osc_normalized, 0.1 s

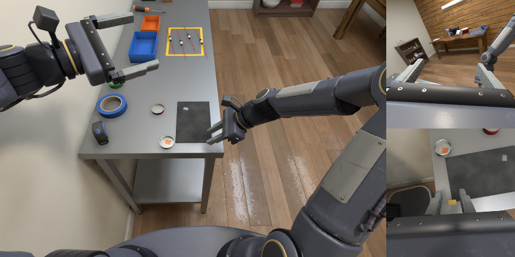R 447 -97 45, 11 65 -75, 99 -16 0, 35. L 456 72 391, 46 -88 -7, -83 -41 -38, 110. Camera 46 -6 635, 59 -5 -80, -8 -100 0

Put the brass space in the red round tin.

[0.000, -0.005, -0.002, 0.000, 0.000, 0.000, 0.36, 0.000, 0.000, 0.000, 0.000, 0.000, 0.000, -1.00]
